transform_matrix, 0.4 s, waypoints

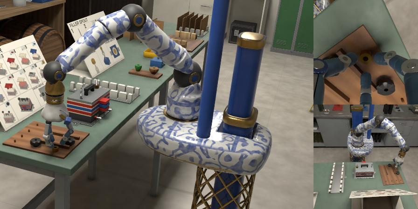R 403 405 896, 0 -1 -100, 89 46 -1, 30, tips 0 -23 146, 20 11 147, -20 12 146. Base. Camera -324 1637 1635, 27 -89 -38, -94 -32 8
matrix: -0.459 0.889 -0.001 0.403 0.889 0.459 -0.013 0.405 -0.011 -0.007 -1.000 0.896; gripper: 0.030; thumb: 0.000 -0.023 0.146; index: 0.020 0.011 0.147; middle: -0.020 0.012 0.146
base: 0.000 0.000 0.000

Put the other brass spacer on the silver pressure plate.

matrix: -0.453 0.892 0.008 0.403 0.891 0.453 -0.009 0.405 -0.011 0.003 -1.000 0.876; gripper: 0.029; thumb: 0.000 -0.022 0.147; index: 0.021 0.011 0.147; middle: -0.019 0.011 0.146
